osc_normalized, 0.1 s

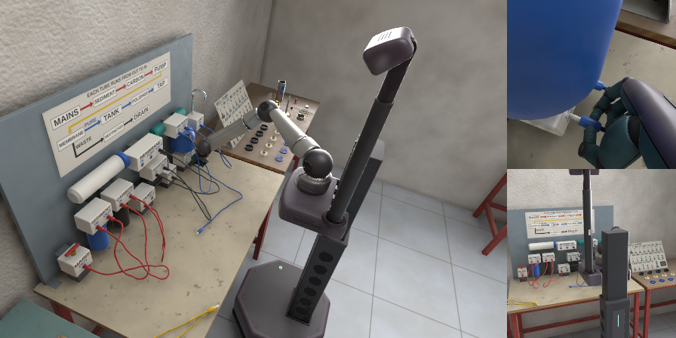R 694 -166 49, 43 23 -87, 0 -97 -26, 1, tips 19 35 105, 18 57 108, 7 45 62, -10 44 55, -22 42 50. Base. Camera 44 1063 1161, 19 -76 -62, -93 -35 14

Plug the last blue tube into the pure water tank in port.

[0.003, -0.002, 0.000, 0.001, 0.003, 0.000, 1.00, 0.000, 0.000, 0.000, 0.000, 0.000, 0.000, 0.000, 0.000, 0.000, 0.000, 0.000, 0.000, 0.000, 0.000, 0.000, 0.000, 0.000, 0.000]
